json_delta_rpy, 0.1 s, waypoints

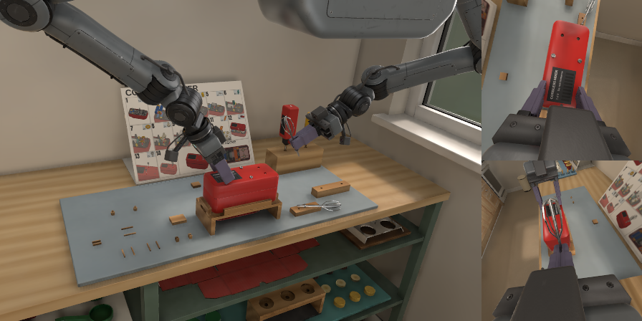R 251 -106 207, 1 85 -52, 100 -2 -1, 3. L 228 122 164, 2 -50 -87, -100 -5 0, 60. Base. Camera -599 491 642, 80 -41 -44, -42 -91 7

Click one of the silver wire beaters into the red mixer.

{"right": {"position": {"x": -2.8, "y": 72.4, "z": 17.6}, "rotation": {"roll": 16.4, "pitch": -0.7, "yaw": -24.6}, "grip": 0.00}, "left": {"position": {"x": 0.0, "y": -1.5, "z": -1.6}, "rotation": {"roll": -0.1, "pitch": 0.0, "yaw": -0.6}}, "base": {"forward": 0.2, "left": 0.1, "turn_left": 0.0}}
